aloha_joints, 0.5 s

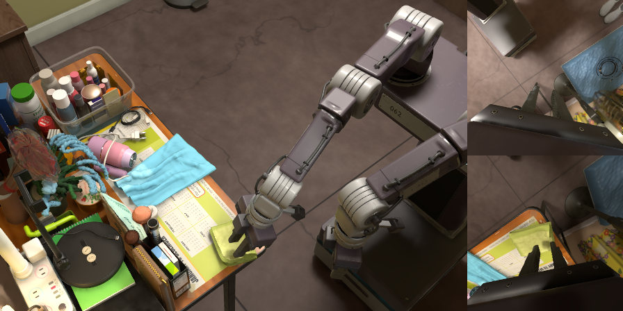R joints -10 75 38 -16 55 41, 653 -141 774, 26 -19 -95, 39 92 -7, 26. L joints -15 56 54 0 70 -36, 550 61 863, 0 0 -100, 77 64 0, 30. Torso joints 579. Camera 1012 257 1905, -38 -43 -82, -76 65 0
[-0.253, 0.973, 0.938, 0.000, 1.227, -0.620, 0.28, -0.180, 1.306, 0.656, -0.287, 0.962, 0.715, 0.24, 0.579]

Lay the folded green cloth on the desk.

[-0.253, 0.973, 0.938, 0.000, 1.227, -0.621, 0.28, 0.084, 1.235, 0.730, 0.063, 1.033, 0.295, 0.28, 0.579]
